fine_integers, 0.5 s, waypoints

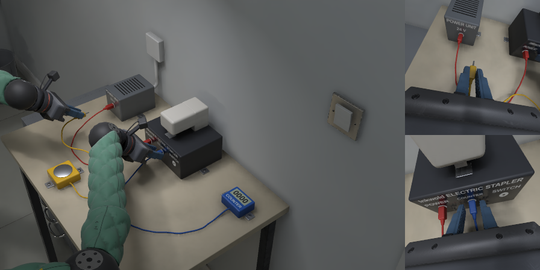R 813 390 54, 68 31 -66, 42 -91 0, 30. L 597 566 109, 68 31 -66, 42 -91 1, 13. Camera 689 -754 1082, 18 75 -64, 97 -22 1
81330,39042,5444,-26481,-5848,-12012,2991,59650,56584,10893,-26574,-5837,-11989,1290

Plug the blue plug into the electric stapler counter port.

78445,36351,11854,-26341,-6150,-11939,2991,62543,52525,11759,-26581,-5830,-11991,0
